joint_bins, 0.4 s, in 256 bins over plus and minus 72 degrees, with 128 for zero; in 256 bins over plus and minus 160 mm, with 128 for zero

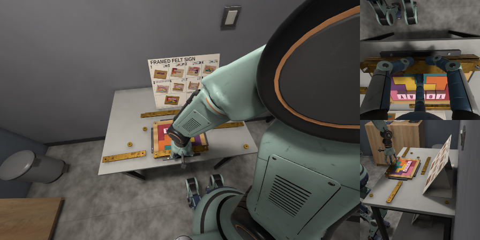R joints -34 10 140 -17 22 -9, 229 168 47, 0 -1 -100, 53 85 -1, 34, tips 0 -23 146, 20 9 145, -25 15 147. Torso joints 203. Base. Camera 45 201 656, 52 -7 -85, -14 -99 0

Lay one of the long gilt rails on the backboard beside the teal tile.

128 131 128 126 125 130 35 128 128 128 127 129 128 128 127 128 128 128 128 128
